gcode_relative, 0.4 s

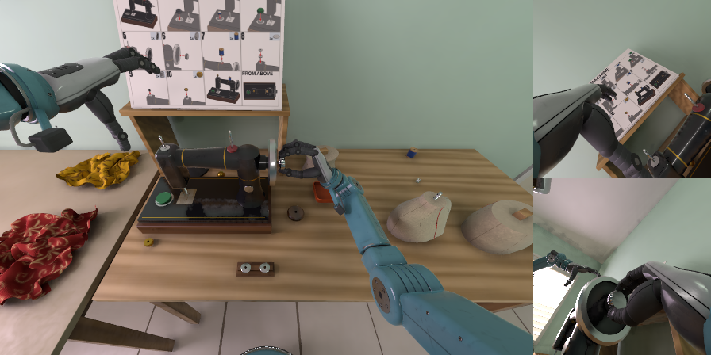R 567 -45 205, 0 100 -1, 26 1 97, 30, tips 15 23 124, 24 69 125, 6 68 125. L 534 236 367, 56 -18 -81, -77 26 -58, 96, tips 15 32 111, 21 -124 111, 4 -125 112. Base. Head 0 46. Camera 184 0 539, 70 0 -72, 0 -100 0

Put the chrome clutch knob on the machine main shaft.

T1 G91 G1 X-1.7 Y0.1 Z2.1 A0.0 B0.0 C0.0 S15.2
T1 M100 (thumb) 1.0 -1.4 1.1
T1 M100 (index) 0.1 1.0 0.4
